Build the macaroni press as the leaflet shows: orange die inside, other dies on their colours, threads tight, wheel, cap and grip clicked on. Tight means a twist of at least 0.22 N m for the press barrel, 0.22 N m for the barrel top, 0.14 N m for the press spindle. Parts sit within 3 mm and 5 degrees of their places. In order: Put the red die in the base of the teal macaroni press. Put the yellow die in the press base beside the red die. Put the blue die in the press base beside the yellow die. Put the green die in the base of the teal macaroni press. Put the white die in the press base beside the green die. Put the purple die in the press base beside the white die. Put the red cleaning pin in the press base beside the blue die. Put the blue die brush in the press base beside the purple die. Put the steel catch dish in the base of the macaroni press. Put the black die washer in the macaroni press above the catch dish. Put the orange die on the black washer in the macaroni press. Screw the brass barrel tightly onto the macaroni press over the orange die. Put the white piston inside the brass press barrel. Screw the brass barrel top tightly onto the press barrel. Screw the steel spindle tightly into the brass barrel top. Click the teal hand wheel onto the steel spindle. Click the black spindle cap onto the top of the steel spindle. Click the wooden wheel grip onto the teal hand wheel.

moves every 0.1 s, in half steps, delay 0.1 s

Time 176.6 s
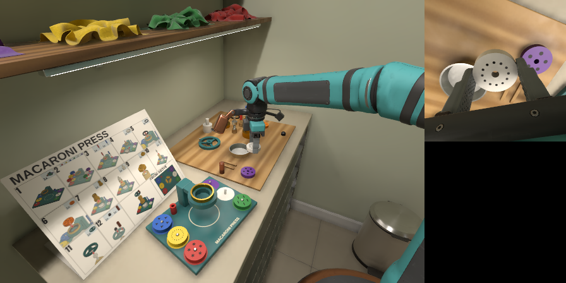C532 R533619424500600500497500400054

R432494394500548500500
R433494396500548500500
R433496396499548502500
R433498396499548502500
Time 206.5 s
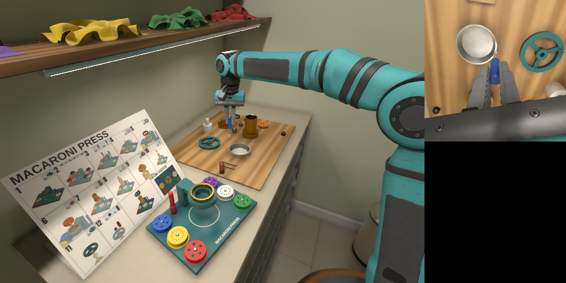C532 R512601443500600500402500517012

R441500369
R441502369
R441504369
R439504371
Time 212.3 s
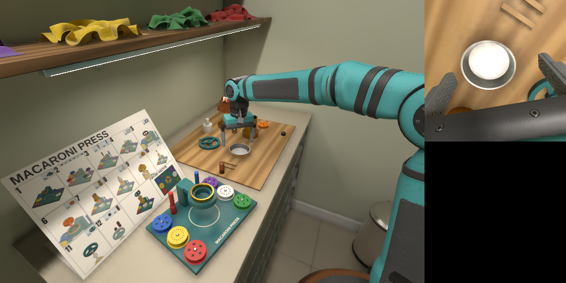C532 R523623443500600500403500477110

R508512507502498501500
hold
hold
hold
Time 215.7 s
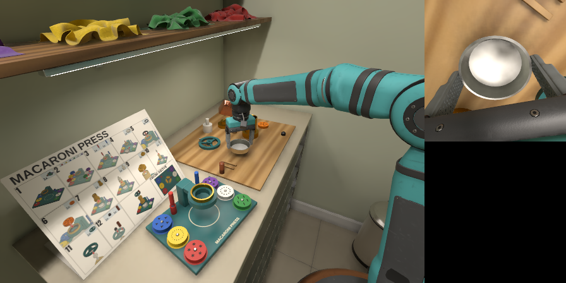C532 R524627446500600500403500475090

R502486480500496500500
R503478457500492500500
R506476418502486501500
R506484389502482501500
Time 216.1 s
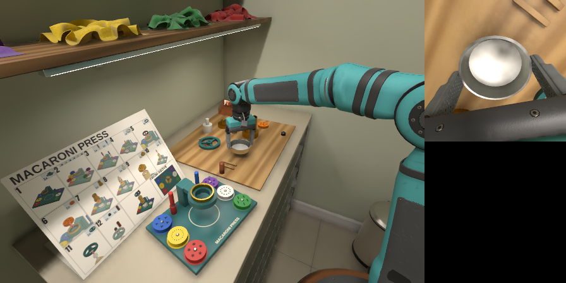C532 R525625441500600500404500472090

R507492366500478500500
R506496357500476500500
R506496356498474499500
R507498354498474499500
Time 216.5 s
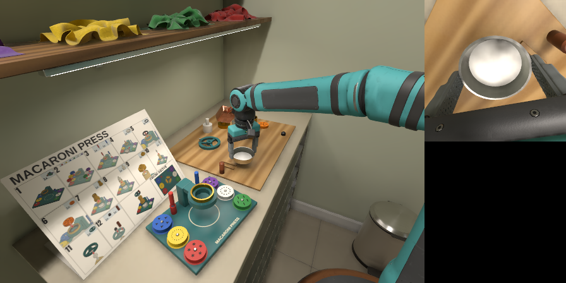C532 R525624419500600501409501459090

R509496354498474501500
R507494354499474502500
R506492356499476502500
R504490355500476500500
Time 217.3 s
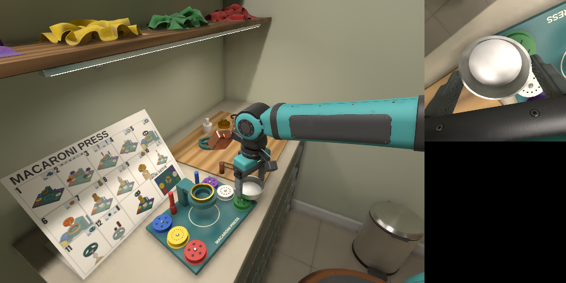C532 R525623373501600501424501435090

R443502378498476501500
R432504394498478501500
R421506417498484501500
R413504442498488501500
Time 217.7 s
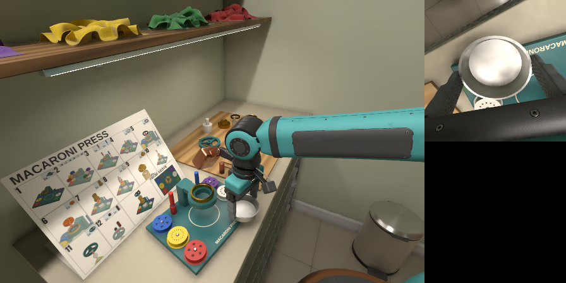C532 R515624355500600501433501426090

R412500473
R418498500
R428498522
R437498535
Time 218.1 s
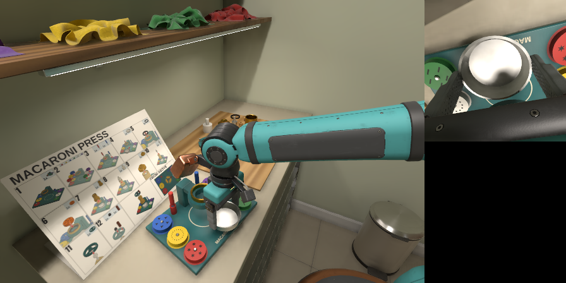C532 R501624353500600500435500424090

R444498541
R447500544
R452510542
R460522536
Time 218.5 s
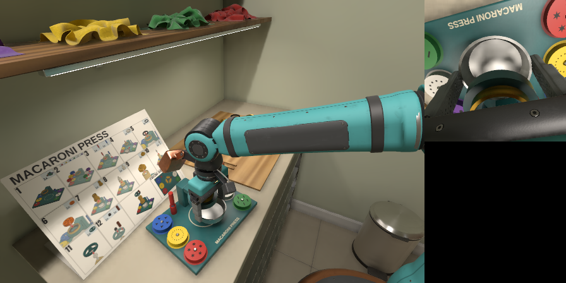C532 R492625360500600500435500424090

R474534523
R486538512
R497528503
R500514500
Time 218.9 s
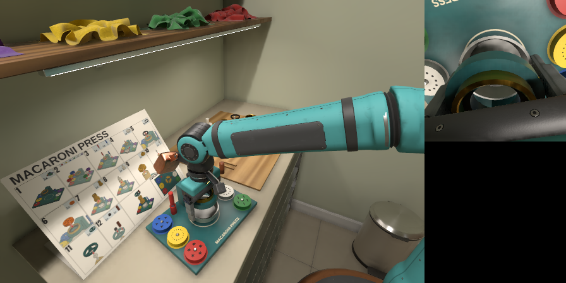C532 R489631363500600500435500424090

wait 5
R502498501
hold
hold
R502498501500500500512
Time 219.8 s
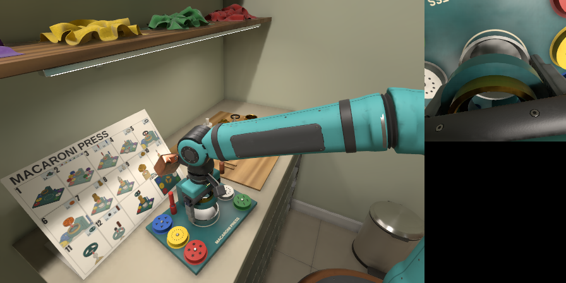C532 R489631363500600500435500424090

hold
hold
hold
R502484499
R502456499
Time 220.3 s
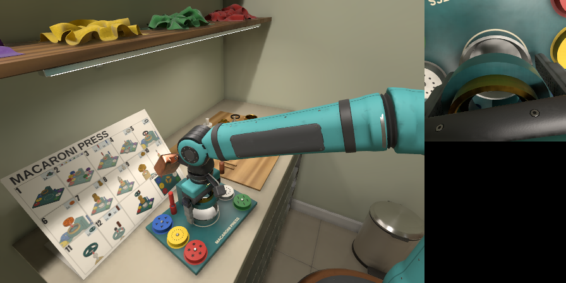C532 R489631363500600500435500424102

R502422499
R502392499
R503388509
R508400530
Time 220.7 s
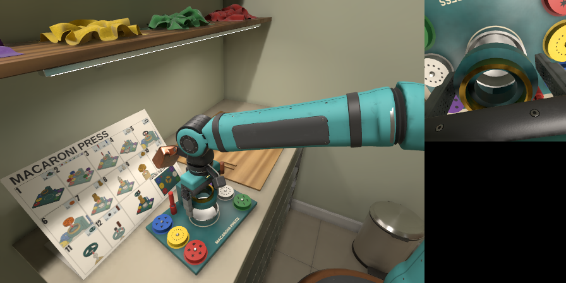C532 R489622363500600500435500424102

R515424561
R522444594
R528460621
R532474637
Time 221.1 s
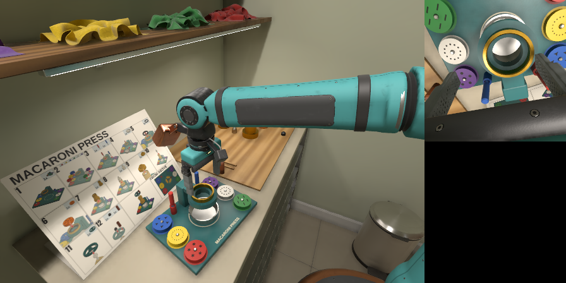C532 R491607373500600500435499424102

R534482644
R536488645
R536494645
R536496645
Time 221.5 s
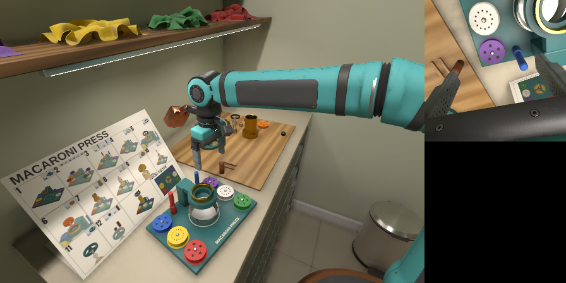C532 R496604396500600499435499424102

R535500646502500499460
R533502646502500499460
R533504646502500499460
R534506644502500499460
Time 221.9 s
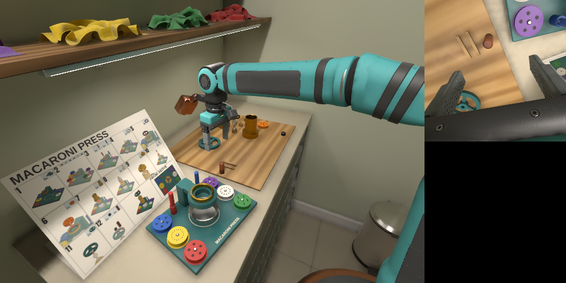C532 R501604420500600499435499424066

R534506644502500501460
R534506644502500501475
R534508644
R534508644
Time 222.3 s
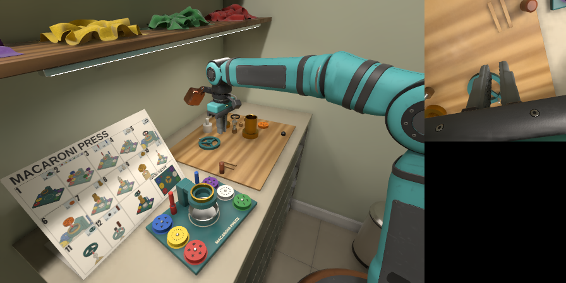C532 R507606443499600499435499424013

R534508644
R532508643
R532508643
R532508643
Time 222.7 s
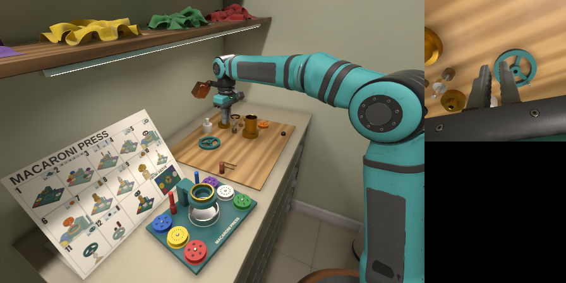C532 R512607467499600499435499424013

R534508642
R534510642
R532512641
R532516641
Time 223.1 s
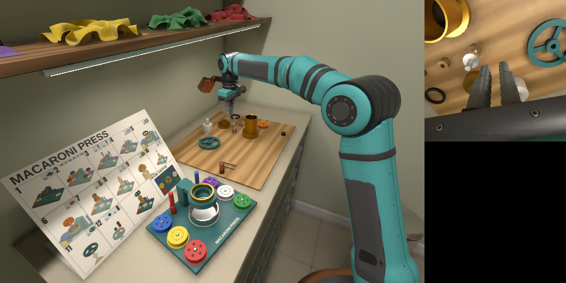C532 R517609490499600499435499424013

R533520640
R533526640
R534534638
R530544635
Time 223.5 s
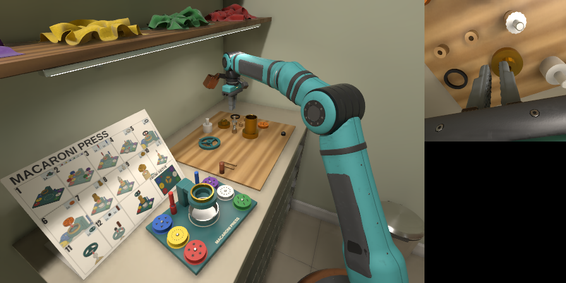C532 R522613513500600500435499424013

R529558624
R524572608
R520576579
R512570550
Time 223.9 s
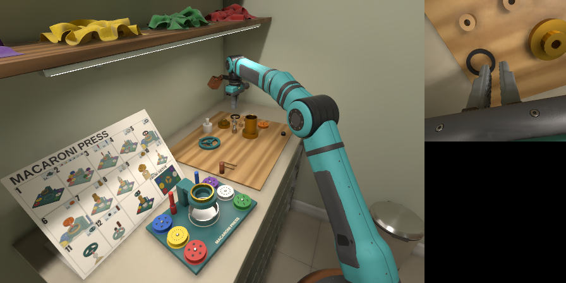C532 R527623534500600499435499424013

R506550523
hold
R502510501
hold
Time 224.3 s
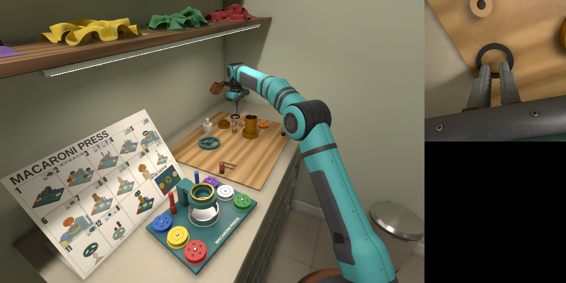C532 R528631538500600500435500424013

hold
hold
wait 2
R499494496
hold
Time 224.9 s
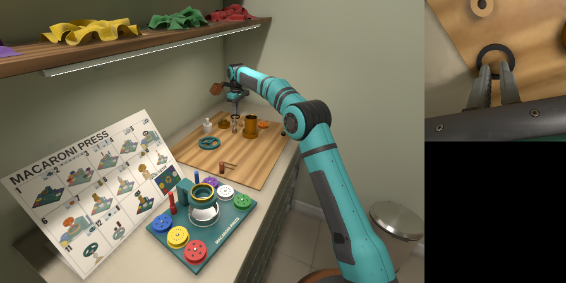C532 R528631538500600500435500424013

hold
R501496496
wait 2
R501508498
R501522498
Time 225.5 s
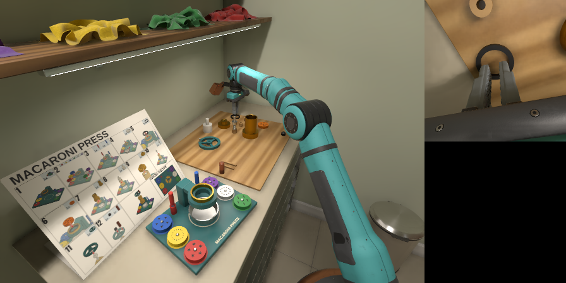C532 R528631538500600500435500424013

R501528498
R501526498
R501516498
hold
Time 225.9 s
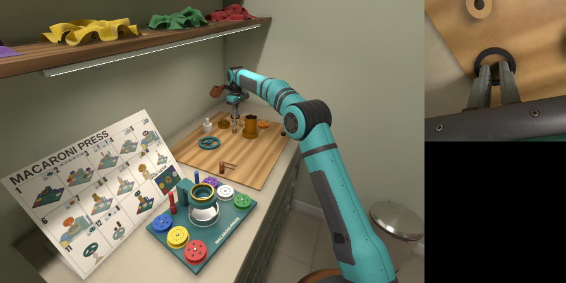C532 R528636538500600500435500424013

R501502496
R501498496500498500511
R501498498500496500500
R501496498500494500500
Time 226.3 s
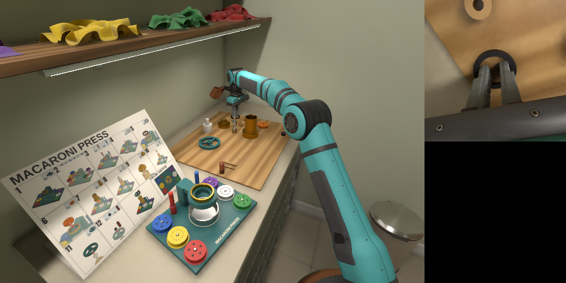C532 R528637538500600500435500424020

hold
hold
hold
R501494498
R501484498
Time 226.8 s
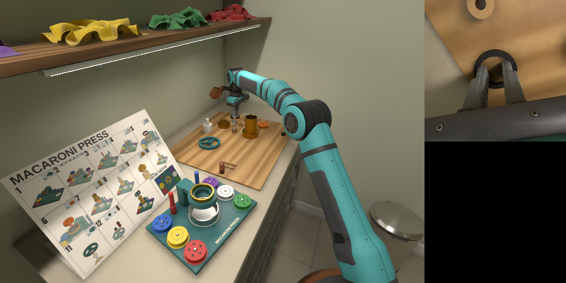C532 R528637538500600500437500422020

R501472498
R501464496
R501464496
R501472496
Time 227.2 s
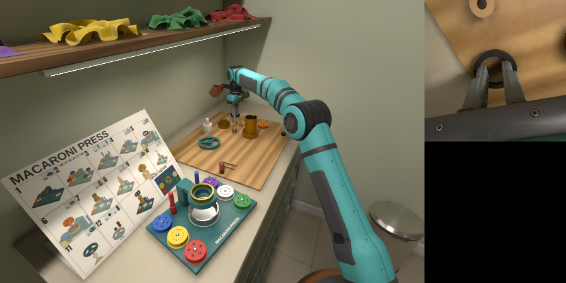C532 R528633538500600500437500422020

hold
hold
hold
hold
R500472492
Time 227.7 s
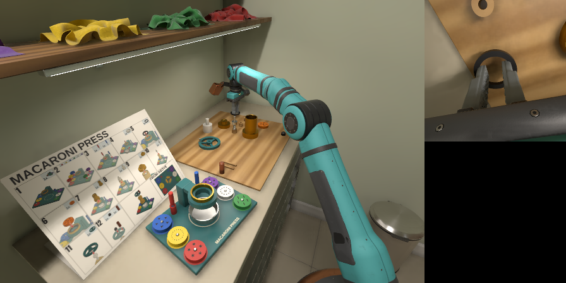C532 R528631538500600500437500422020

R498446480
R491420453
R483412424
R478418395500498500500
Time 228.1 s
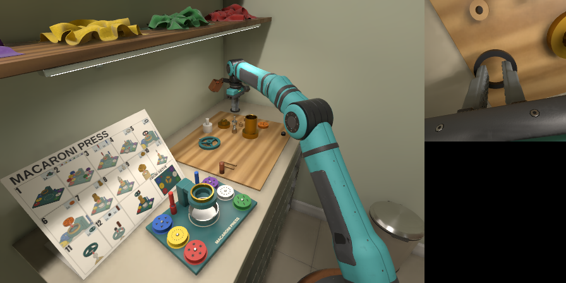C532 R526622533500600500437500422020

R474430377
R474444367
R471456362500498500500
R470464357
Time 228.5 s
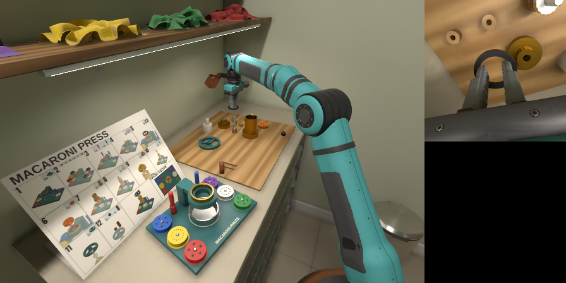C532 R522612513500600500438500422020

R470470357
R471476355
R471480355500498500500
R471482355
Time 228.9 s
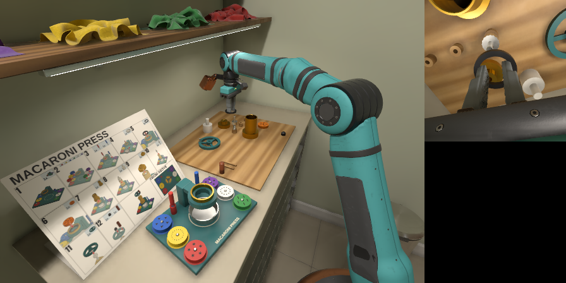C532 R517608490500600500438500421020

R471484355
R471484355
R469486355
R469486355499498502500
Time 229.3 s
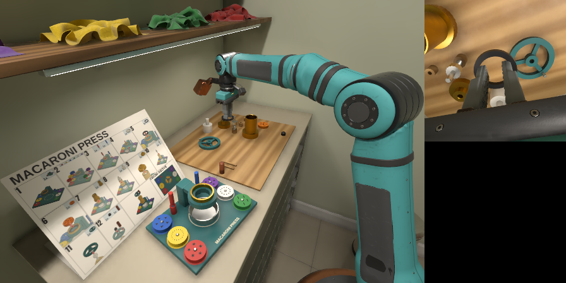C532 R513606470501600500439501421020

R469486355
R469486355
R471486355
R471488355
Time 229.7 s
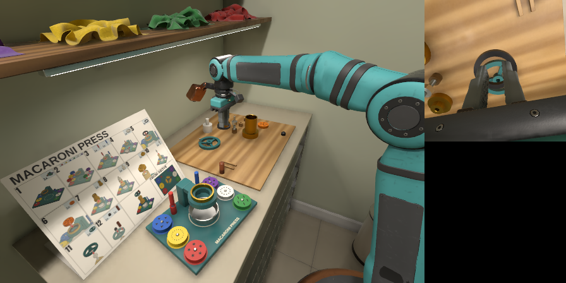C532 R507604444500600501440500420020

R471488355500498500500
R469488355
R469488355
R469490355
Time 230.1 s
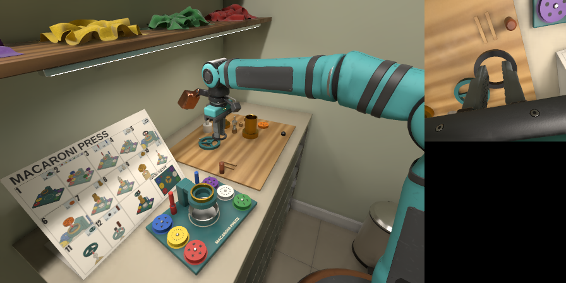C532 R501603420500600501440501420020

R471492355498498501500
R471492355
R471494355
R469496355
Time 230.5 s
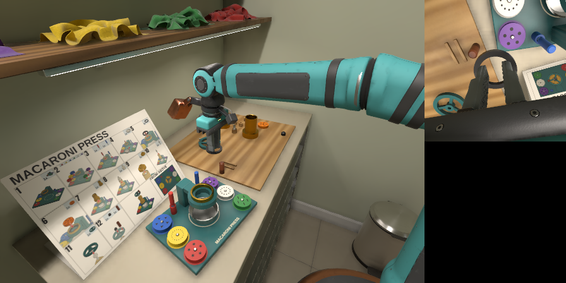C532 R496602397500600501441501419020

R469498355
R470502357500498500500
R470508364
R476518386
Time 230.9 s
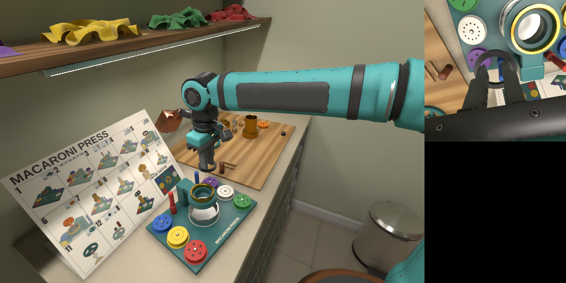C532 R491603374500600501442501419020

R481528413
R489540447498500501500
R495546474
R500546492
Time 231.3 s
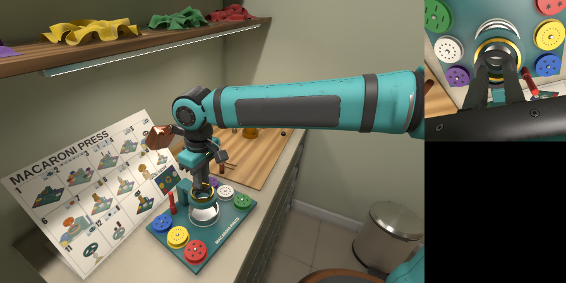C532 R489609363500600501442501419020

R501540498
R502526501
hold
hold
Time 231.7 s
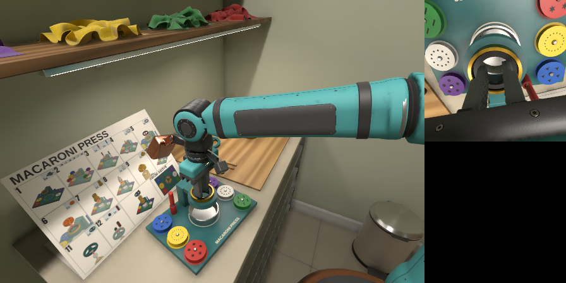C532 R489614363500600500442500419020

hold
R501498498
hold
hold
R502500501
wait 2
R502500501500500500493
hold
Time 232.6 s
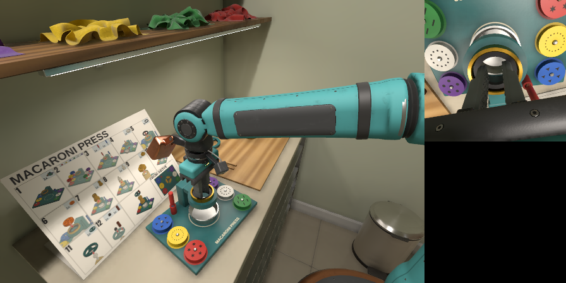C532 R489614363500600500442500419020

hold
hold
R501484498
R501460498
